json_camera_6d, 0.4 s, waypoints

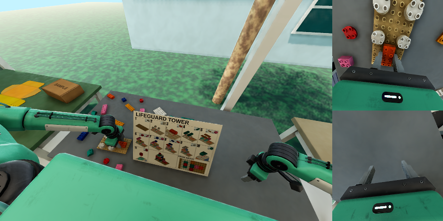R 394 296 532, 1 67 74, -74 51 -44, 80. L -281 204 684, 0 66 75, 19 -74 65, 30. Base. Head 15 48. Camera 672, 0 -67 -74
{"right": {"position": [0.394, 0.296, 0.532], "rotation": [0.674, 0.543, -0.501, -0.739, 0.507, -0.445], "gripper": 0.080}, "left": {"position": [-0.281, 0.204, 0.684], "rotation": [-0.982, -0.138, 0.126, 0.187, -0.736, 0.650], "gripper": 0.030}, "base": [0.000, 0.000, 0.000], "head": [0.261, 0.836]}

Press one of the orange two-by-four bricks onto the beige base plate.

{"right": {"position": [0.394, 0.295, 0.532], "rotation": [0.674, 0.541, -0.503, -0.739, 0.506, -0.445], "gripper": 0.080}, "left": {"position": [-0.281, 0.211, 0.690], "rotation": [-0.983, -0.135, 0.127, 0.185, -0.736, 0.651], "gripper": 0.021}, "base": [0.000, 0.000, -0.001], "head": [0.259, 0.836]}
